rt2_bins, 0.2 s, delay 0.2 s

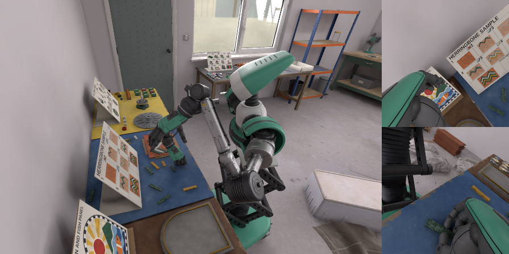R 408 9 1, -15 -13 -98, -64 77 -1, 3, tips 18 33 107, 18 58 109, 7 44 67, -10 40 60, -21 39 54. L 445 318 404, 0 0 -100, -98 -19 0, 96, tips 15 12 123, 21 -106 124, 4 -106 125, -13 -107 122, -28 -104 102. Base. Camera 383 881 837, -2 -84 -55, -100 1 3

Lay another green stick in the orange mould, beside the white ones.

0 131 125 139 129 130 124 255 128 128 128 128 128 128 128 129 127 128 128 127 128 129 127 128 128 128 128 128 128 0 128 128 128 128 128 128 128 128 128 128 128 128 128 128 128 128 128 128
